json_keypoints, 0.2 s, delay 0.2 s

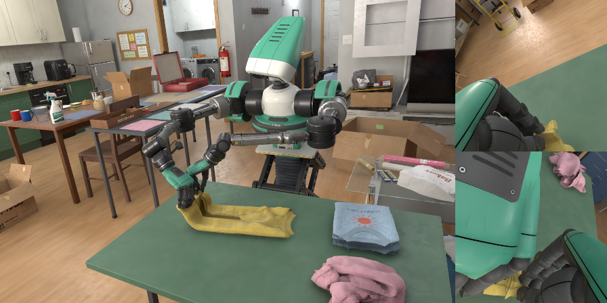R 643 -147 91, 0 -1 -100, 10 99 -1, 0, tips 16 36 125, 22 51 126, 4 50 126, -13 47 122, -28 49 110. L 538 -169 90, 2 -7 -100, -31 95 -7, 1, tips 14 -35 126, 21 -50 125, 4 -52 126, -12 -47 122, -27 -49 109. Base. Camera 1429 481 628, -81 -47 -34, -47 88 -9
{"right": {"points": [643.0, -145.2, 211.2, 641.6, -156.5, 91.3, 643.6, -136.6, 91.1], "thumb": [15.6, 35.8, 125.3], "index": [21.6, 51.1, 125.7], "middle": [4.4, 50.0, 125.7], "ring": [-12.5, 47.3, 121.8], "little": [-27.9, 48.8, 109.5]}, "left": {"points": [536.0, -161.4, 209.4, 534.7, -159.6, 88.9, 541.1, -179.1, 90.3], "thumb": [14.5, -35.3, 125.9], "index": [21.5, -49.5, 125.3], "middle": [4.0, -52.1, 125.6], "ring": [-12.5, -47.1, 121.7], "little": [-27.2, -49.1, 108.9]}, "base": [0.0, 0.0, 0.000]}

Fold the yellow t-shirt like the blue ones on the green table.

{"right": {"points": [637.2, -112.7, 242.8, 635.1, -126.1, 123.1, 637.1, -106.2, 122.5], "thumb": [16.6, 54.8, 118.6], "index": [20.5, 42.8, 122.4], "middle": [4.6, 45.2, 123.5], "ring": [-12.5, 47.5, 121.8], "little": [-27.8, 49.4, 109.5]}, "left": {"points": [528.0, -125.9, 240.1, 528.8, -130.0, 119.8, 535.0, -148.9, 122.1], "thumb": [16.4, -56.3, 118.4], "index": [20.2, -40.2, 121.4], "middle": [4.0, -47.5, 123.0], "ring": [-12.4, -47.2, 121.8], "little": [-27.1, -49.8, 108.9]}, "base": [0.0, -0.1, 0.000]}
